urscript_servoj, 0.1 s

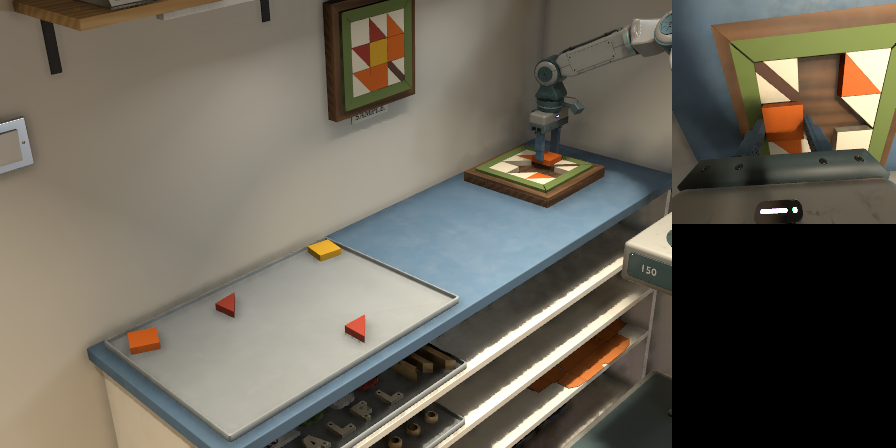R joints -38 -57 -130 82 -46 63 7, -173 -551 57, 0 1 -100, 100 0 0, 55. Torso joints 443. Base. Camera 1655 634 918, -60 -67 -44, -73 68 -5
servoj([-0.6691, -0.9983, -2.2738, 1.4261, -0.8042, 1.1019, 0.1157])
rq_move(128)
set_torso([0.443])
set_base([0.000, 0.000, 0.0000])

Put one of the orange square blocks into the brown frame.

servoj([-0.6512, -1.0316, -2.2364, 1.4233, -0.8502, 1.1163, 0.1375])
rq_move(137)
